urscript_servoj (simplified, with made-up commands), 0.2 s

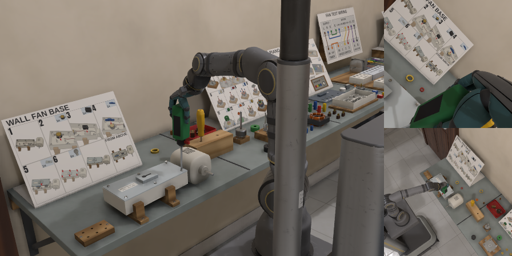R joints -25 -3 -38 102 10 41 -15, 501 -68 257, 5 3 -100, 100 -5 4, 37, tips 6 13 104, 17 60 105, 4 64 105. Torso joints 459. Base. Camera -447 729 703, 69 -62 -36, -68 -73 -5
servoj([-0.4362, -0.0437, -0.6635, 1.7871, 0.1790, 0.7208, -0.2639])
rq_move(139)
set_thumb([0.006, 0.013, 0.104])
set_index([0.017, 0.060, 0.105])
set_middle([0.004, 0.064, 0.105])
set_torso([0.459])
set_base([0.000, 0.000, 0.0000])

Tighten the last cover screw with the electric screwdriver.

servoj([-0.4137, -0.0020, -0.7133, 1.7524, 0.4299, 0.8001, -0.6508])
rq_move(186)
set_thumb([0.020, 0.032, 0.101])
set_index([0.016, 0.052, 0.103])
set_middle([0.002, 0.055, 0.103])
